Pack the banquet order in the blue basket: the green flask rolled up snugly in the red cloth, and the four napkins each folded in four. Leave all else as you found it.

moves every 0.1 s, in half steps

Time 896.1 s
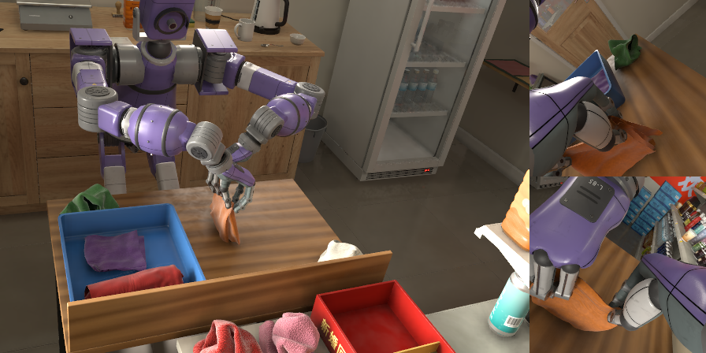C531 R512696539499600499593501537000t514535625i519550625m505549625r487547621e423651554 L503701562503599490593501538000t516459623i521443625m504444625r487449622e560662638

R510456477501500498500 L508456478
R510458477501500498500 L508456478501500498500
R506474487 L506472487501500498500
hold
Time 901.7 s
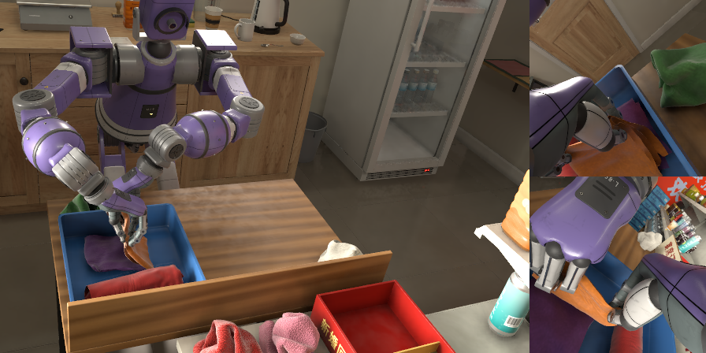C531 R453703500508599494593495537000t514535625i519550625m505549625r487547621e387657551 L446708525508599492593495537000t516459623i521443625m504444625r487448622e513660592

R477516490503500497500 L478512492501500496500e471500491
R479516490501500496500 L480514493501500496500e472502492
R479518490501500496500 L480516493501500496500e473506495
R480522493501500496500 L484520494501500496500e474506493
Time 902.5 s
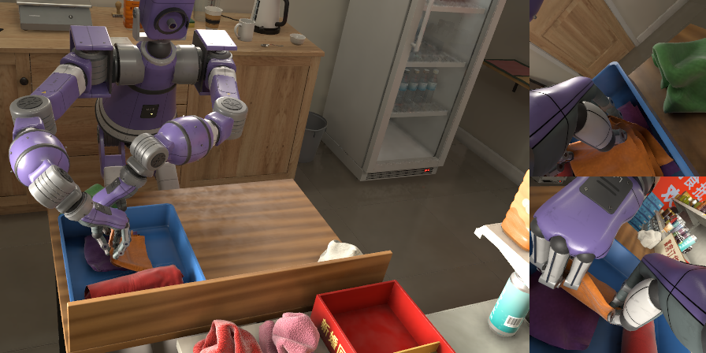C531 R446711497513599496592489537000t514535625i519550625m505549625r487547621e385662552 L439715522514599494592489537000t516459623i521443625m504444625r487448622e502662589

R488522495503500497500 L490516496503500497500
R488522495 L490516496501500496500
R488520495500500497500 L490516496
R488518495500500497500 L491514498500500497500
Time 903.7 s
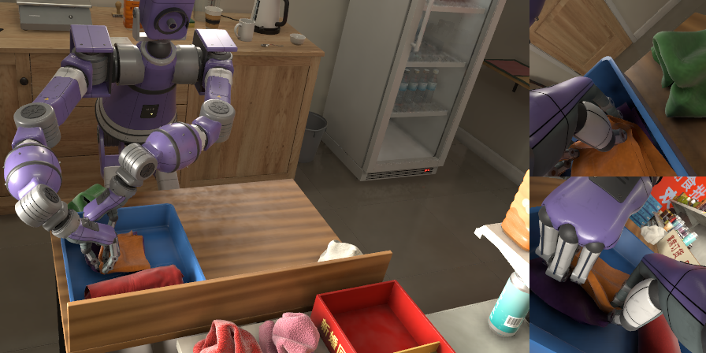C531 R440721495516599497592486537000t514535625i519550625m505549625r487547621e387668552 L435721520517598495592486537000t516459623i521443625m504444625r487447623e494665588

hold
hold
L497500500t501487495
Lt501495497i500504498m500500499r500497499
L496500499500500503500t500507500i500495500m500492500r501492499
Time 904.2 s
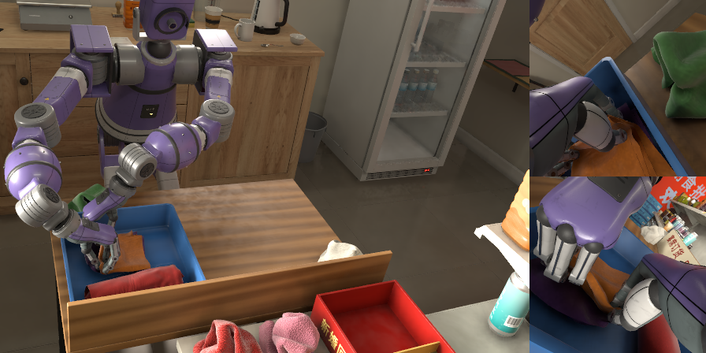C531 R441720495516599497592486537000t514535625i519550625m505549625r487547621e387668552 L435721520517598495592486537001t516459623i521443625m504444625r487445622e493665588

L496500499499500504500t499515501i500489500m500488500r501488499
L493500496498500506500t499517502i500488501m500489501r501490499
L491498495498500506500t500510501r500491500
L490496496498500506500i500498500r500495500
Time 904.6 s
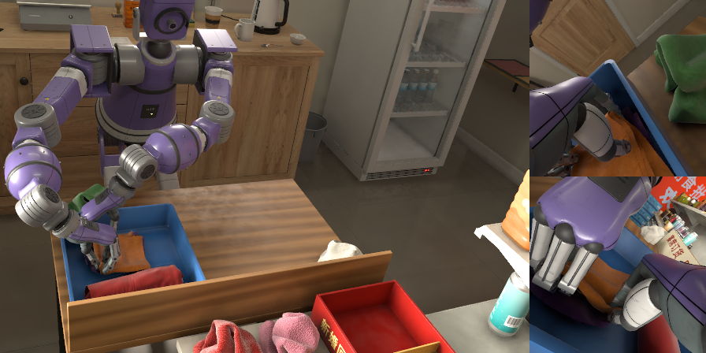C531 R441720495516599497592486537000t514535625i519550625m505549625r487547621e387668552 L433721519513599494592490537028t515475624i521431626m504432625r488432621e493666588

L490496496498500506500
L488496495498500506500
L487494494498500506500
L487492494498500506500
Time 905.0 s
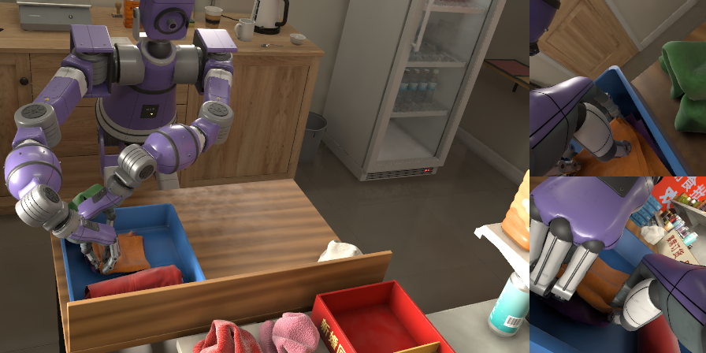C531 R441720495516599497592486537000t514535625i519550625m505549625r487547621e387668552 L430720518509599492593495537028t515475624i521432625m504432625r488431621e493666588

L487488494498498506500
L487484494496498507500
L488480495498500506500
L490478496
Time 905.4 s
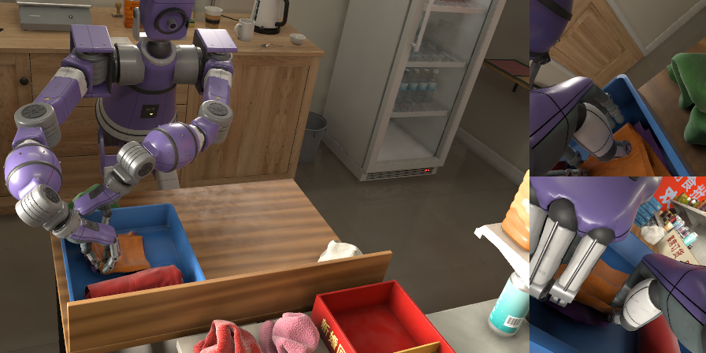C531 R441720495516599497592486537000t514535625i519550625m505549625r487547621e387668552 L428716517504599491593499538028t515475624i521432625m504432625r488431621e492666588

L490474496499500502500
L493468496
L496462499
L503458503e508470497
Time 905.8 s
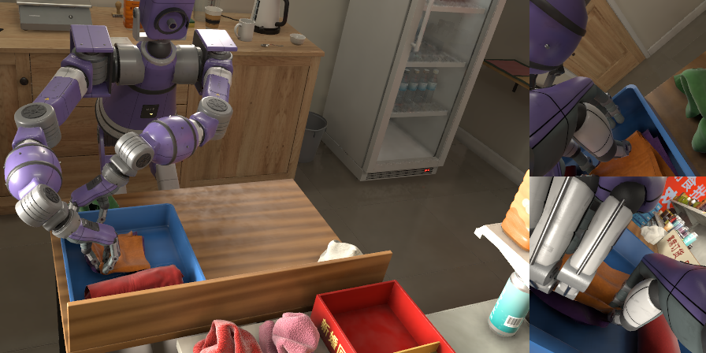C531 R441720495516599497592486537000t514535625i519550625m505549625r487547621e387668552 L426710517504599490593500538028t515475624i521432625m504432625r488431621e491663587

L509456505
L510470504
hold
hold
hold
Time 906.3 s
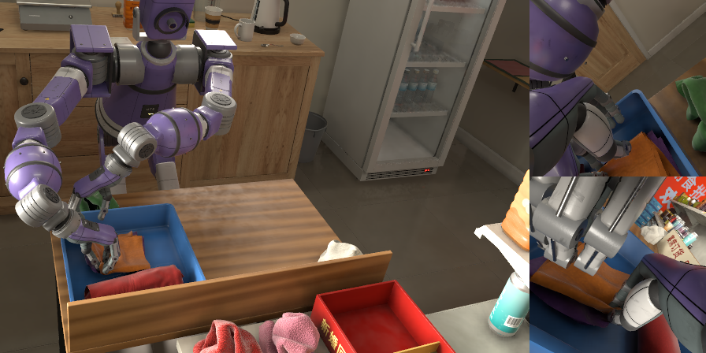C531 R441721495516599497592486537000t514535625i519550625m505549625r487547621e387668552 L428705517504599490593500538028t515475624i521432625m504432625r488431621e494659587

Rt503517494i501489496m500497498r500501500 L503498500
Rt502508497i502500499m499504499r500508501 L506494502
R498500499t501498499i501510500m499512500r499516502 L507490504
R496500499499500502500t501494500i500515500m500514500r500512500 L507490504e510486498
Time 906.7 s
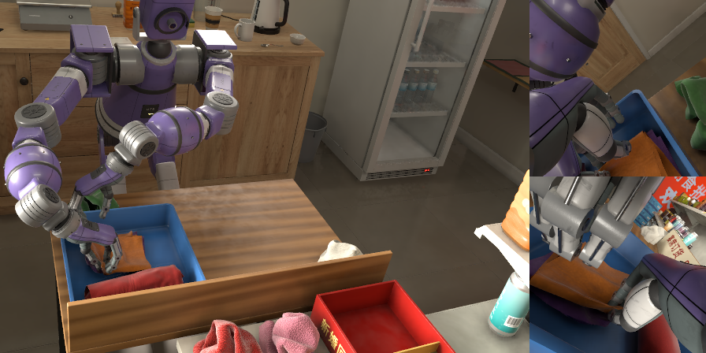C531 R440721495516599497592486537004t515536624i521554626m504557625r487558623e387668552 L429703518504599490593500538028t515475624i521432625m504432625r488431621e495659587

R496498499499500504500t501492501i500515499m500511501r500508499e498488499 L509490502e510484498
R496496499498500506500t500495501i500508500r501505499 L507490501e508482499
R497492497498500506500m500501500 L506490502
R496492499r500502500 L507492504
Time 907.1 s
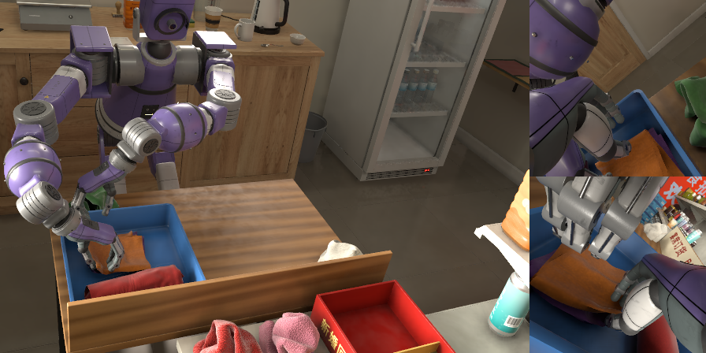C531 R439720495512599495592491537021t515529625i521565625m504564625r488565622e386666552 L430701518504599490593500538028t515475624i521432625m504432625r488431621e497655587

R497484497499500504500i500499500 L507492504
R498482499499500504500 L509492502
R503474500 L506490502
R504468498 L506490502
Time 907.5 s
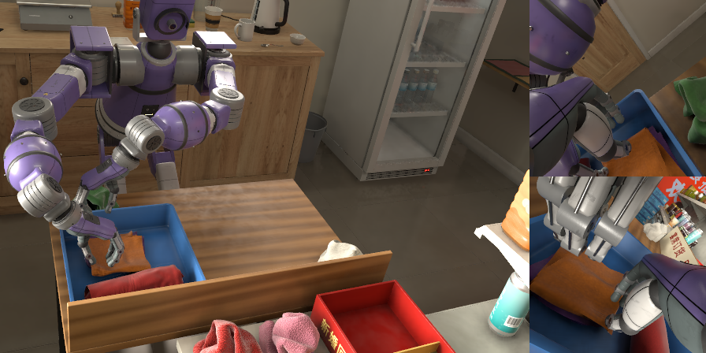C531 R439715495510599495593493537020t515529625i521564625m504564625r487565621e386664551 L432699519504599490593500538028t515475624i521432625m504432625r488431621e499654588

R510458498 L507490504
R516450500 L509490502
R521444503 L509490502
R522446506 L506492502
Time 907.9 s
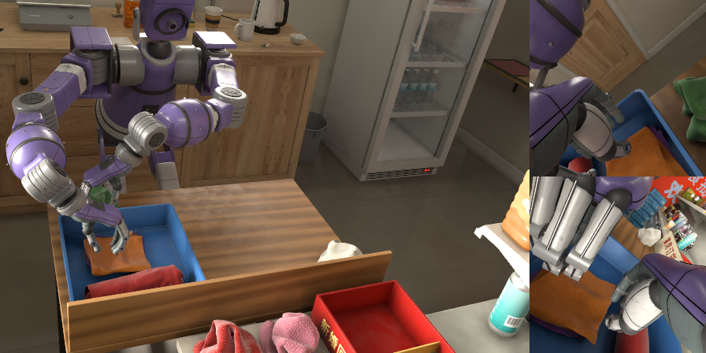C531 R443705495510599495593493537020t515529625i521564625m504564625r487565621e386659551 L433697519504599490593500538028t515475624i521432625m504432625r488431621e501654588

R516464503
hold
R500500500
hold
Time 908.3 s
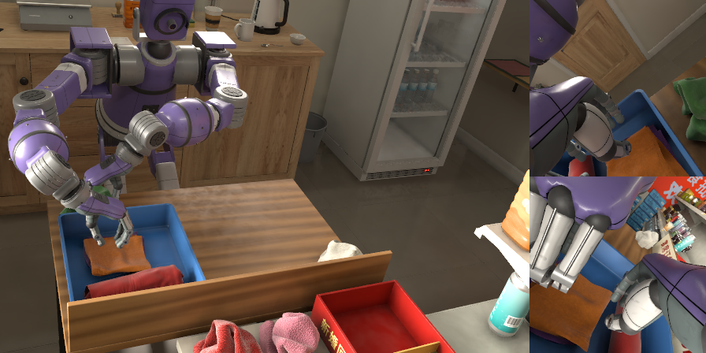C531 R444702495510599495593493537020t515529625i521564625m504564625r487565621e387657551 L433697520504599490593500538028t515475624i521432625m504432625r488431621e501653588

hold
R506484502500504500500t500498500i500503500m500503500r500502500 L527484515502494501500t500503500i500497500m500497500r500497500
R510470504502508501500t500497500i500504500r500504500e494482500 L553470527504486501500t500506500i500494500m500494500r500494500
R512460505502510501500i500503500m500503500r500503500e493476499 L573464535506482502500
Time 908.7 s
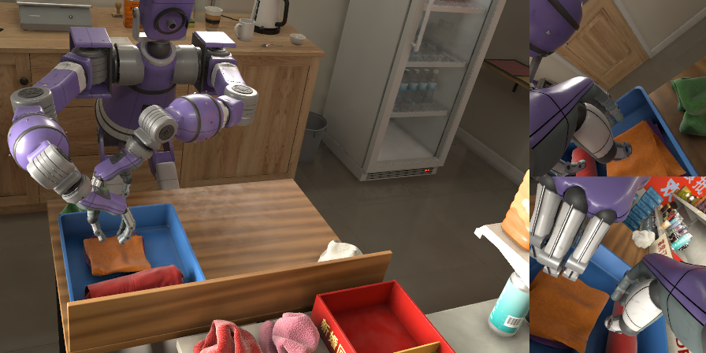C531 R445698496509599495594493534025t515527625i521567625m504567625r487568621e386656551 L440693523504600492590500543036t515479624i521428625m504427625r488427621e508651590

R512464505504510501500e496478502 L573470532506484502500
R509470505504510501500 L576480531506482502500
R512468505504510501500 L577484530503482503500
R513470506510514504500 L583492530503476503500
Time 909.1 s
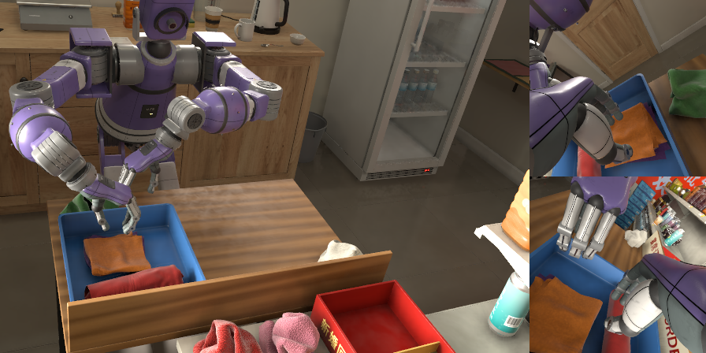C531 R447691497508600498596493526027t515526625i521568625m504568625r487568622e385652551 L456689530503600495584501555040t515481624i521426625m504426625r488425621e524649596

R515472505515518505500 L587498528503472503500e574490549
R513476503516520506500 L594502526502468504500e573490553
R513476503516518506500 L598500521500468503500e569494557
R515474505515518505500 L602500520500468503500e565496562
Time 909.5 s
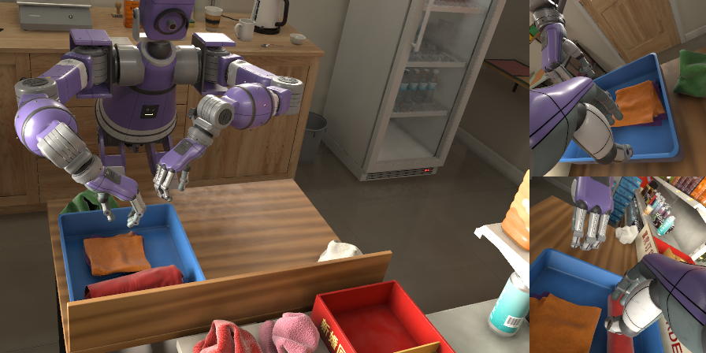C531 R450686498504600509599495512027t515526625i521568625m504568625r487568622e389649551 L475689535501600496569502572040t515481624i521426625m504426625r488425621e540647607

R515476505516520503500 L603498518502470504500
R513482506517520504500 L605502517502470504500
R515480507516520506500 L607500514503468503500
R515480507515518505500 L603500513502468501500
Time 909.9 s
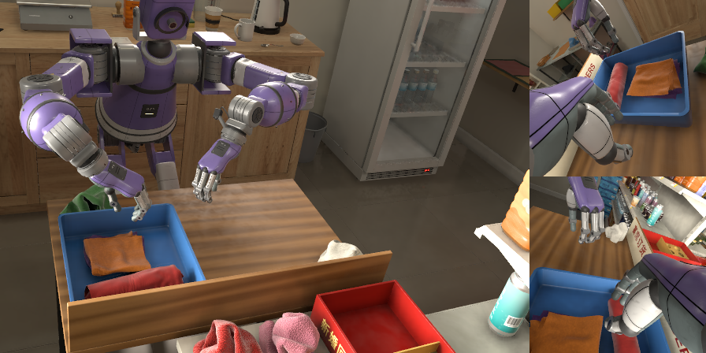C531 R453681500503598519600497498027t515526625i521568625m504568625r487568622e391646551 L497689538499600497551503586040t515481624i521426625m504426625r488425621e551648620

R516482509516518503500 L603500513500468503500e534498553
R518484510517520502500 L601502511500468503500e531498553
R518484513520522499500 L604502508500470500500e525498548
R516482519521524494500 L608508509500470500500e523504549
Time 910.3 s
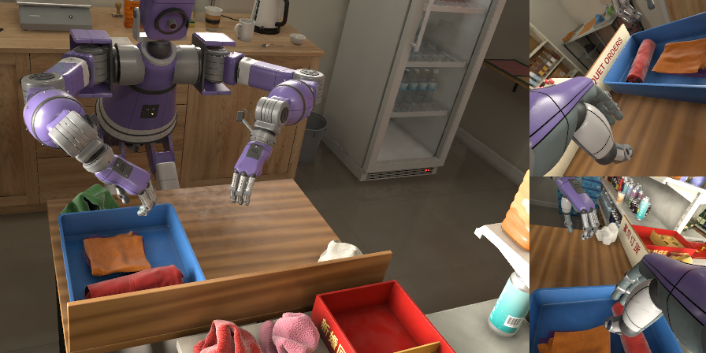C531 R457678503507595531598499483027t515526625i521568625m504568625r487568622e392645551 L519689540499600496531504595040t515481624i521426625m504426625r488425621e557648631

R516480524521524491500 L611512506498468499500
R516488533522522493500 L610522505500470500500
R520486535522522493500 L612520502498470499500
R520486538521524491500 L611524501498468499500
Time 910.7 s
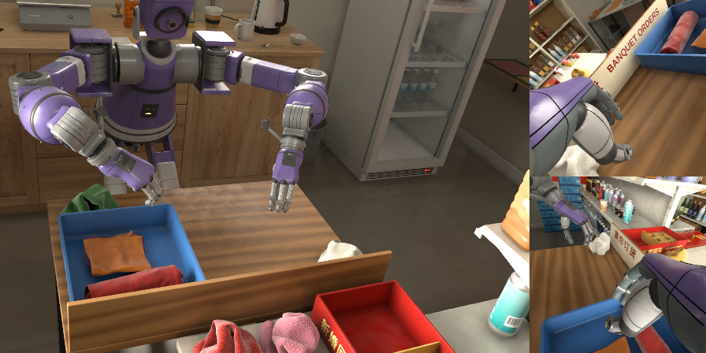C531 R460675509516589542595498469027t515526625i521568625m504568625r487568622e385646551 L539693541499600496512504599040t515481624i521426625m504426625r488425621e561650639

R520486541521524491500 L606528500498468499500e507506519
R520490544522524493500e457498510 L596528496500470500500
R521494542522524493500 L589528495500470500500
R523494544521524491500 L577528490498472499500
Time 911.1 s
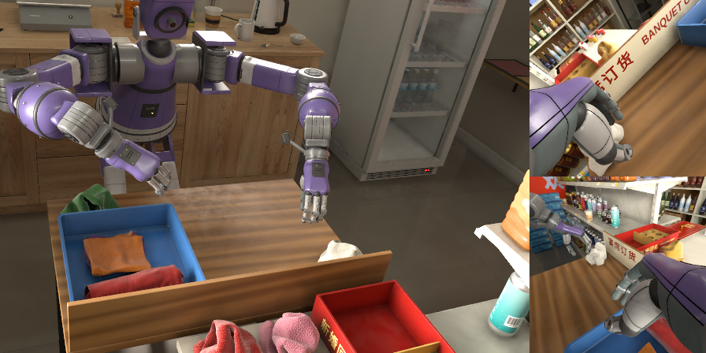C531 R466672519530580552587499450027t515526625i521568625m504568625r487568622e376646554 L561699540500600495487505599040t515481624i521426625m504426625r488425621e562651641

R523502544520524489500 L569536491498472499500
R529500543519524487500 L559534487498476499500
R532504546520524486500 L556538488500480500500
R535504549519524484500 L549542487501484498500
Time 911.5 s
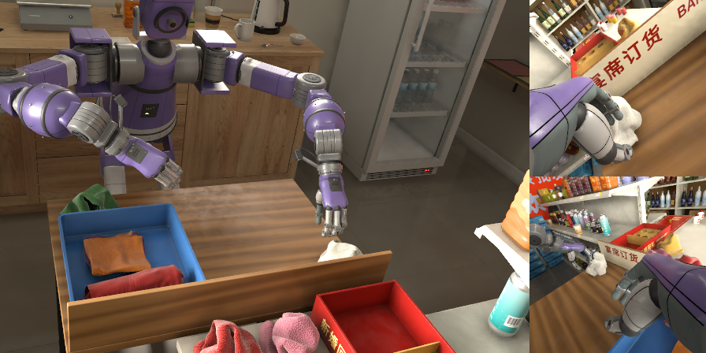C531 R472672529547569556577500436027t515526625i521568625m504568625r487568622e369648556 L574707538501600495471505596040t515481624i521426625m504426625r488425621e561654638

R532504546517524483500 L542542486498484499500
R528502541517522483500 L528542490498486499500
R525502535516520485500e482494508 L518538492498488499500
R522504530512516489500 L509536492
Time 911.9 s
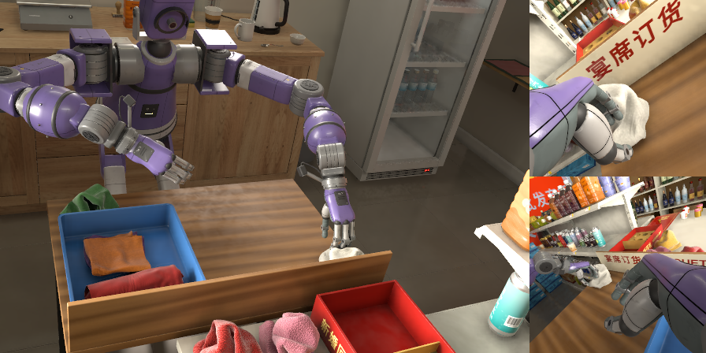C531 R479672537562557554566499425027t515526625i521568625m504568625r487568622e364649558 L579715536502600495463505593040t515481624i521426625m504426625r488425621e559658634

R517504526508514491500 L507534495
R517506523507512492500 L503534497
R516510519507512492500 L500532497
R514512515507512492500 L500530497
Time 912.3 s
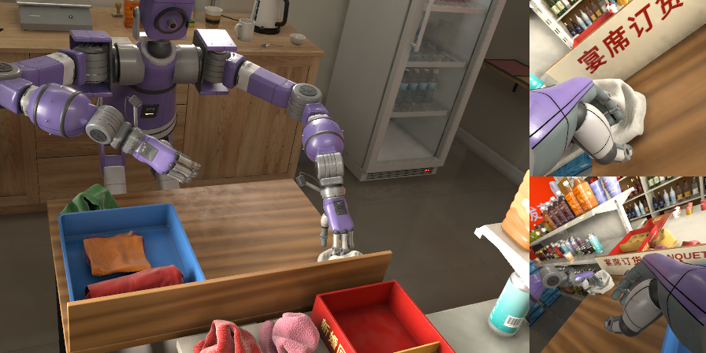C531 R483673541570550551559500419027t515526625i521568625m504568625r487568622e363646559 L580722535502600495463505593040t515481624i521426625m504426625r488425621e558662633

R509512511507510492500 L501528498
R505506507504506495500 L501518498
L500508500
hold
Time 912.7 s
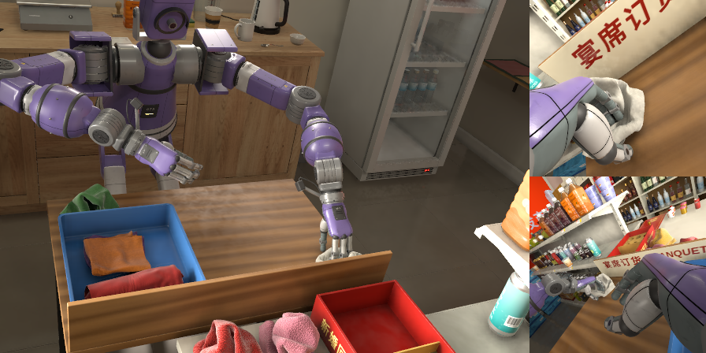C531 R484674542573547549556500417027t515526625i521568625m504568625r487568622e363644559 L580725535502600495463506593040t515481624i521426625m504426625r488425621e557664632

R500502500500500500500
hold
hold
Lt500497500i500502500m500503500r500503500
Lt500495500i500505500m500505500r500505500
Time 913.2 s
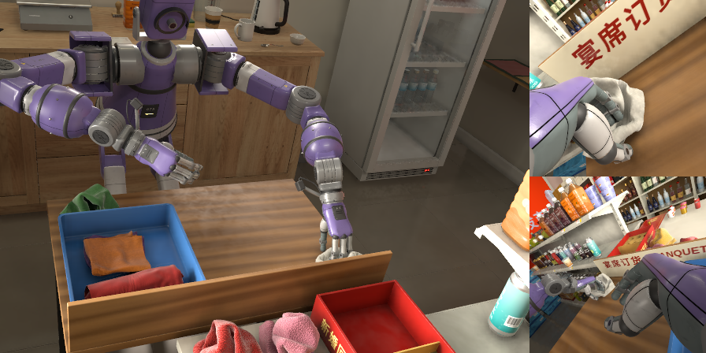C531 R484674542573547549556500417027t515526625i521568625m504568625r487568622e363644559 L580725535502600495463506593037t515479624i521427625m504427625r488427621e557664632

Lm500505500
Lt500496500i500505500m500505500r500505500
Lt500497500i500505500m500505500r500505500
Lt500497500i500505500m500505500r500505500
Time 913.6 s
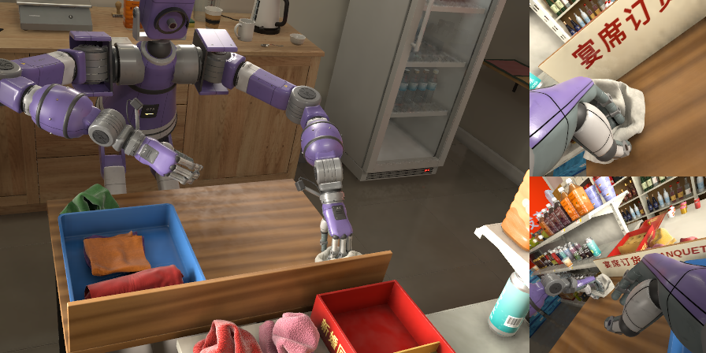C531 R484674542573547549556500417027t515526625i521568625m504568625r487568622e363644559 L580725535502600495463506593026t515474624i521434625m504433626r488433621e557664632

Lt500497500i500505500m500506500r500505500
Lt500496500i500505500m500506500r500505500
Lt500496500i500505500m500506500r500505500
Lt500496500i500505500m500506500r500505500
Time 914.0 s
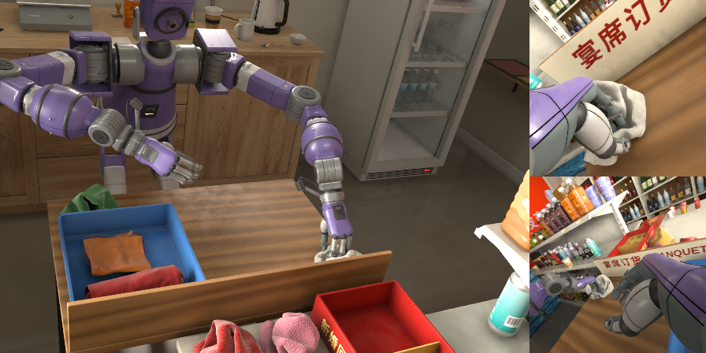C531 R484674542573547549556500417027t515526625i521568625m504568625r487568622e363644559 L580725535502600495463506593015t515470624i521440625m504440626r488439621e557664632

Lt500496500i500505500m500506499r500505500
Lt499496500i500505500m500506499r500505500
Lt499496500i500505500m500506500r500505500
Lt500495500i500505500m500505500r500505500
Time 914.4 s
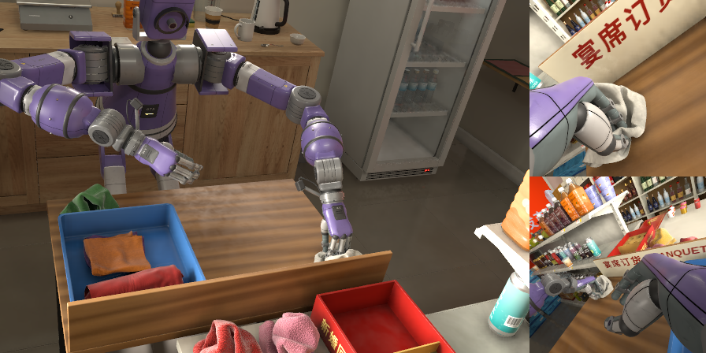C531 R484674542573547549556500417027t515526625i521568625m504568625r487568622e363644559 L580725535502600495463506593005t515466624i521446626m504447626r488446622e557664632

Lt500495500i500506500m500505500r500505500
Lt500494500i500506499m500506500r500505500
Lt500493499i500506498r500505500
Lt500495499i499502499m500503499
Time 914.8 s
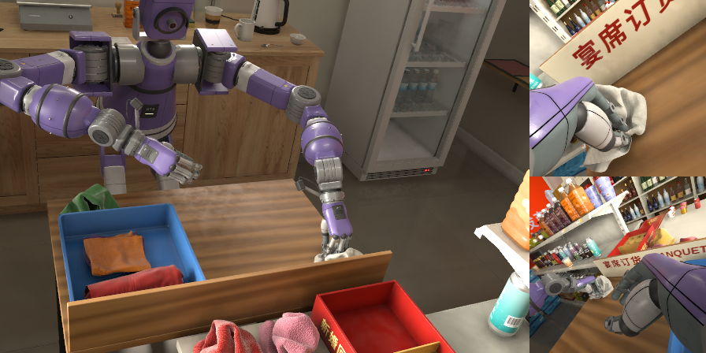C531 R484674542573547549556500417027t515526625i521568625m504568625r487568622e363644559 L580725535502600495463506593000t515465626i522450625m503450627r488452622e557663632

Lt501489497i499506498m501504498
Lt501482494i498510496m501506496
Lt502478492i498513495m501507496
hold
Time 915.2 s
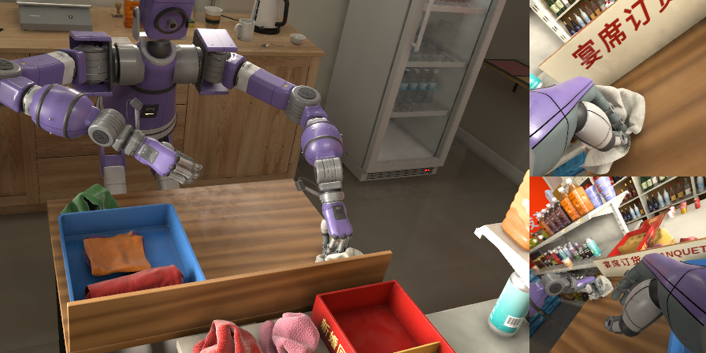C531 R484674542573547549556500417027t515526625i521568625m504568625r487568622e363644559 L580725535502600495463506593000t514464625i519450625m504452625r488453622e557663632

hold
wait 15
L500488500
L499472502e505480504
L496460502
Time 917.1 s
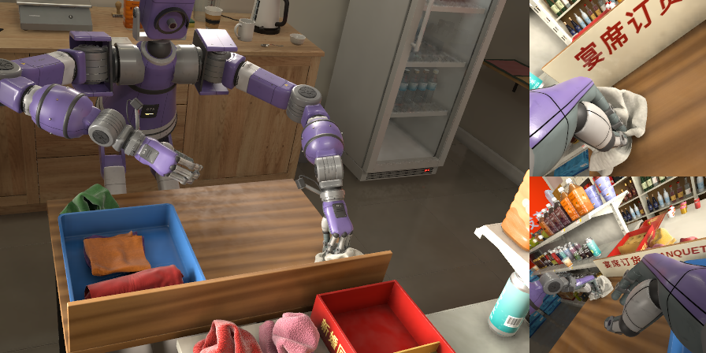C531 R484674542573547549556500417027t515526625i521568625m504568625r487568622e363644559 L580722535502600495463505593000t513464625i518450625m504452625r488453622e558662633

L493458505
L492456506
L492452506
L491450508
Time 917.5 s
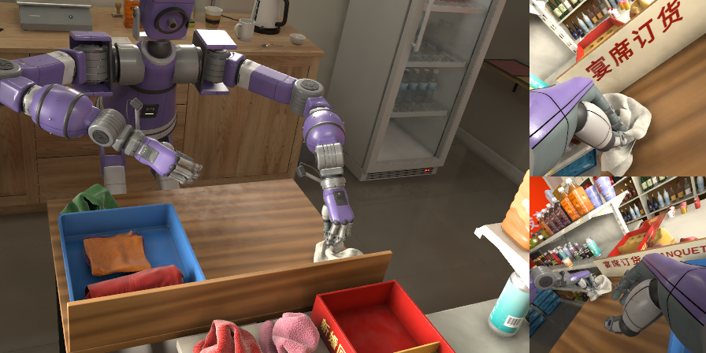C531 R484674542573547549556500417027t515526625i521568625m504568625r487568622e363644559 L578713536502600495463506593000t513464625i518450625m504452625r488453622e559658635

L489448506
L485446508
L479442509500500497500
L474438512500502497500e506468521
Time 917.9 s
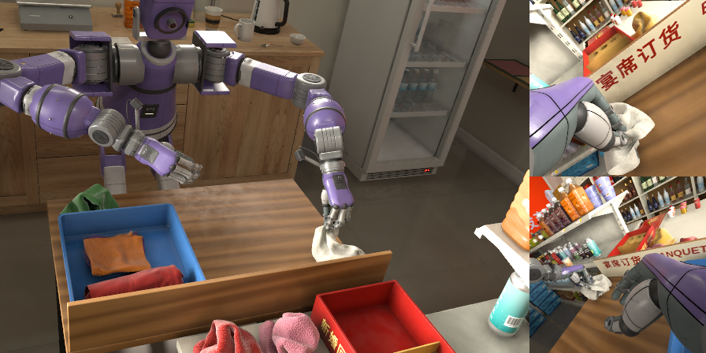C531 R484674542573547549556500417027t515526625i521568625m504568625r487568622e363644559 L575702538503600495463506593000t513464625i518450625m504452625r488453622e561653638

L467434514500502497500
L461430514498502496500
L456426514498502496500
L454424516500502497500
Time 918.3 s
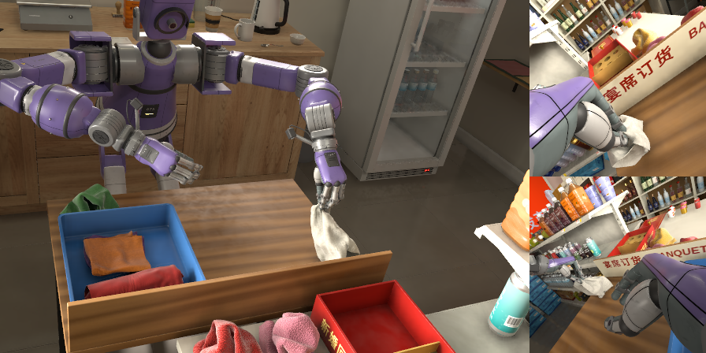C531 R484674542573547549556500417027t515526625i521568625m504568625r487568622e363645559 L568688540506600493464509593000t513464625i518450625m504452625r488453622e562647642

L453424517500502497500
L452424516500502497500
L453428517500502497500e496464507
L456430517497502497500
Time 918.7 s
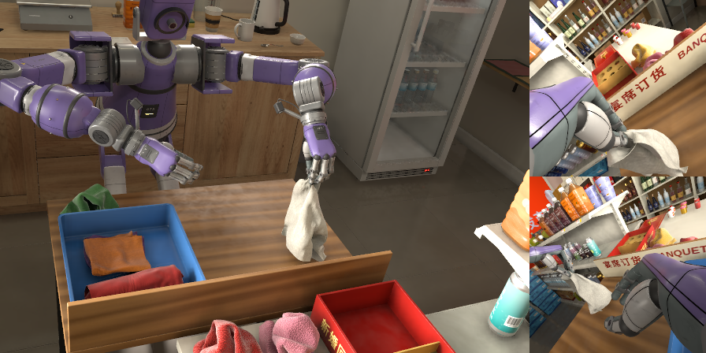C531 R484674542573547549556500417027t515526625i521568625m504568625r487568622e363645559 L558672544508599492466510593000t513464625i518450625m504452625r488453622e561641643

L456430517497502497500
L457432516498502499500
L457434516500502497500
L459432517497502497500
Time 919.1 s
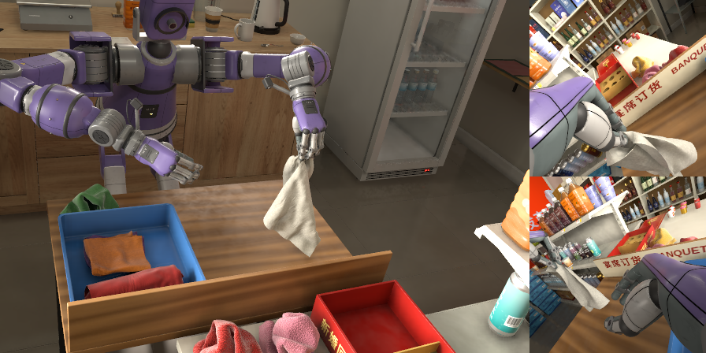C531 R484674542573547549556500417027t515526625i521568625m504568625r487568622e363645559 L549658548510599490467512594000t513464625i518450625m504452625r488453622e560635643

L457434519497502497500
L456432520498504499500e489464498
L455434519500504497500
L455434519497502497500
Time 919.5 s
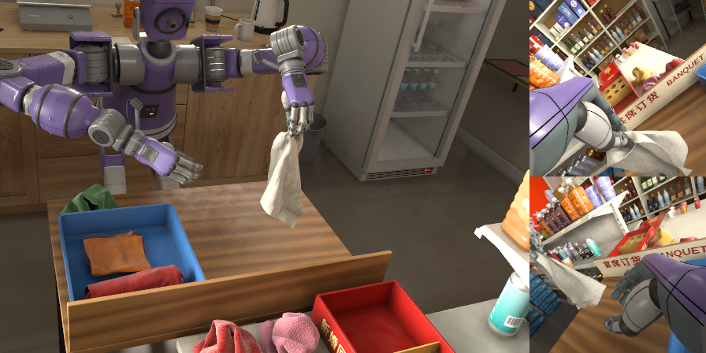C531 R484674542573547549556500417027t515526625i521568625m504568625r487568622e363645559 L540644551512599488469515594000t513464625i518450625m504452625r488453622e558629643

L455436519497502497500
L456434520497502497500e486478485
L457440519
L474462512
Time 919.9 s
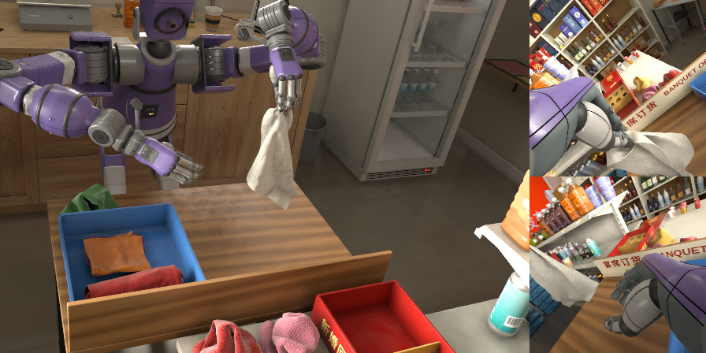C531 R484674542573547549556500417027t515526625i521568625m504568625r487568622e363645559 L531631555513598486471517594000t513464625i518450625m504452625r488453622e555624640

L490484505
hold
L501500498500502500500
hold
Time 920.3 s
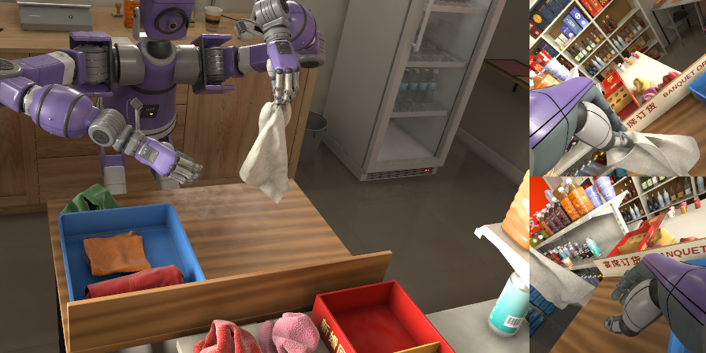C531 R484674542573547549556500417027t515526625i521568625m504568625r487568622e363645559 L530629556513598486471517594000t513464625i518450625m504452625r488453622e554622640

hold
hold
hold
hold
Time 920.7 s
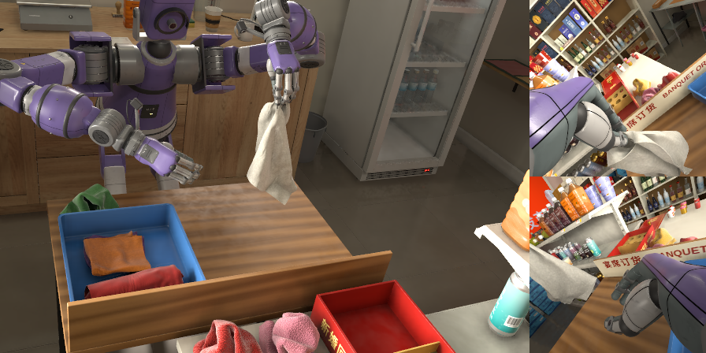C531 R484674542573547549556500417027t515526625i521568625m504568625r487568622e363645559 L530629556513598486471517594000t513464625i518450625m504452625r488453622e554623640

hold
hold
hold
hold
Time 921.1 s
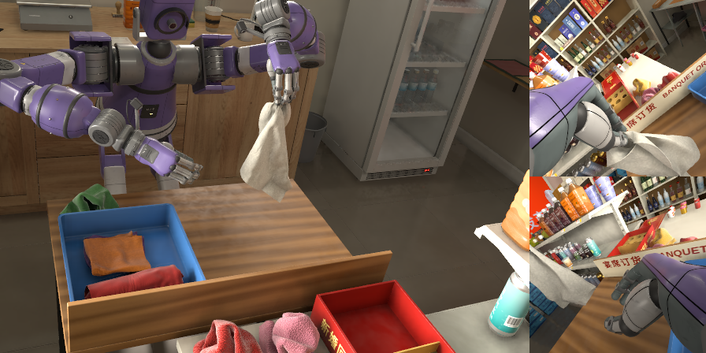C531 R484674542573547549556500417027t515526625i521568625m504568625r487568622e363645559 L530629556513598486471517594000t513464625i518450625m504452625r488453622e554623640

hold
hold
hold
hold
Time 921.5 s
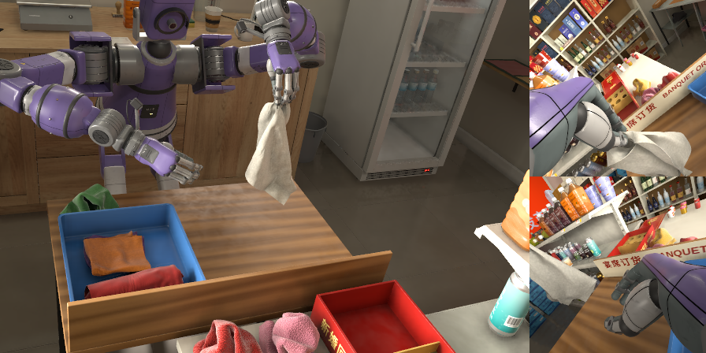C531 R484674542573547549556500417027t515526625i521568625m504568625r487568622e363645559 L530629556513598486471517594000t513464625i518450625m504452625r488453622e554623640

hold
hold
hold
hold
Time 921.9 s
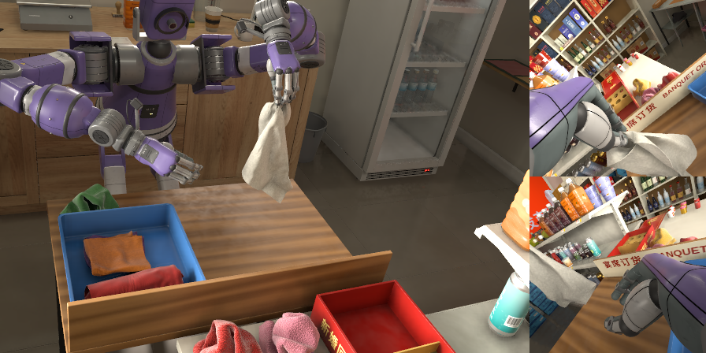C531 R484674542573547549556500417027t515526625i521568625m504568625r487568622e363645559 L530629556513598486471517594000t513464625i518450625m504452625r488453622e554623640

hold
hold
hold
hold
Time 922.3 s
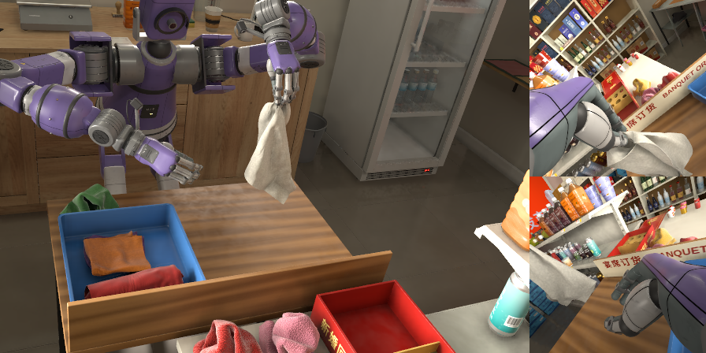C531 R484674542573547549556500417027t515526625i521568625m504568625r487568622e363645559 L530629556513598486471517594000t513464625i518450625m504452625r488453622e554623640

hold
hold
hold
hold
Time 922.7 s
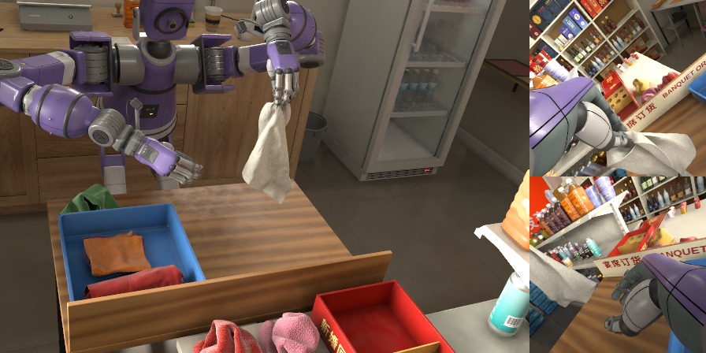C531 R484674542573547549556500417027t515526625i521568625m504568625r487568622e363645559 L530629556513598486471517594000t513464625i518450625m504452625r488453622e554623640

hold
hold
hold
hold
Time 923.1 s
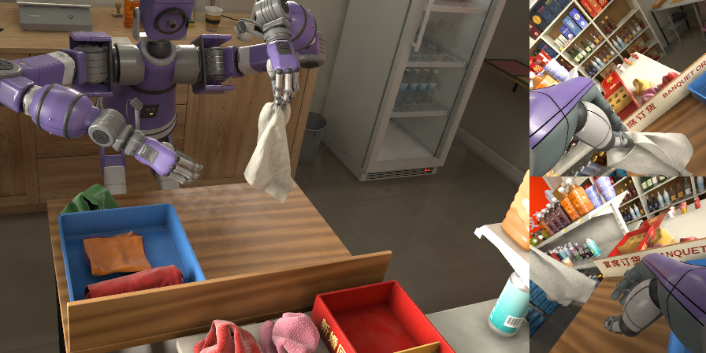C531 R484674542573547549556500417027t515526625i521568625m504568625r487568622e363645559 L530629556513598486471517594000t513464625i518450625m504452625r488453622e554623640

hold
R517502493495504493500 L505502488500490500500
R533502489489506488500 L513502476500482500500
R542502489486506485500 L513504469500478500500
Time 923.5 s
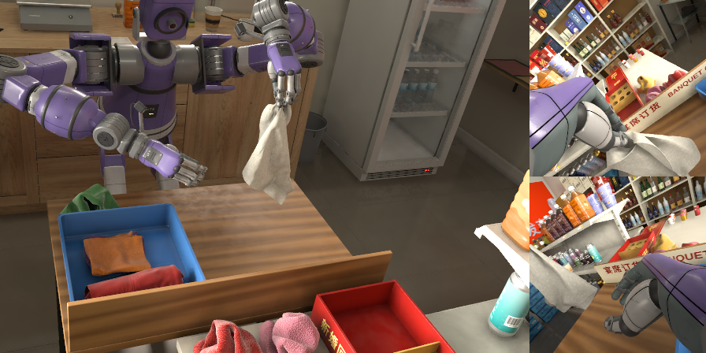C531 R488675541577545545554493416027t515526625i521568625m504568625r487568622e366642558 L532629553514598487464517592000t513464625i518450625m504452625r488453622e553622638

R537500485486508485500 L515504471500478500500
R531498479486510485500e562436498 L515502473498478499500
R534502479486510485500e550484491 L515502471498476499500
R538506480486510485500e543514484 L512504468500476500500
